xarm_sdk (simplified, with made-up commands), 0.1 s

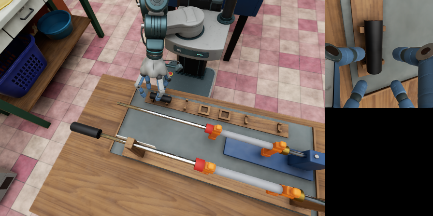R 458 -45 72, 42 1 -91, 67 -68 31, 69, tips 0 -44 158, 44 0 158, 0 44 157, -43 0 157. Base. Camera 767 156 681, -37 -20 -91, -34 94 -7
arm.set_servo_cartesian([458.2, -44.5, 72.0, 161.3, -17.1, 50.5])
arm.set_gripper_position(363)
arm.move_thumb(0.0, -44.0, 157.8)
arm.move_index(43.7, 0.0, 157.7)
arm.move_middle(0.0, 43.5, 157.4)
arm.move_ring(-43.4, 0.0, 157.5)
base.move(0.0, 0.0, 0.0)

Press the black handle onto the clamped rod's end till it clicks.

arm.set_servo_cartesian([457.7, -43.6, 52.9, 161.2, -17.3, 50.5])
arm.set_gripper_position(366)
arm.move_thumb(0.0, -44.2, 157.8)
arm.move_index(44.0, 0.0, 158.0)
arm.move_middle(0.0, 43.9, 157.5)
arm.move_ring(-43.8, 0.0, 157.6)
